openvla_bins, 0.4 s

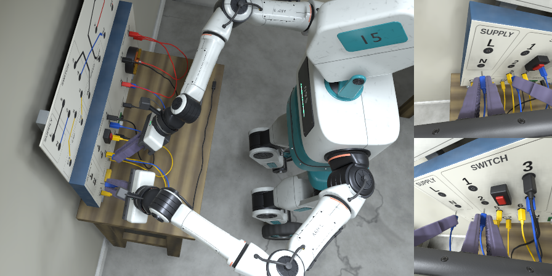R -245 48 1299, -74 47 47, 10 -62 78, 12. L -261 130 1266, -64 -10 76, 18 -98 1, 12. Camera 1464, 7 -35 -93

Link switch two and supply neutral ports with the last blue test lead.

115 126 129 128 128 128 0 115 126 128 129 126 129 0
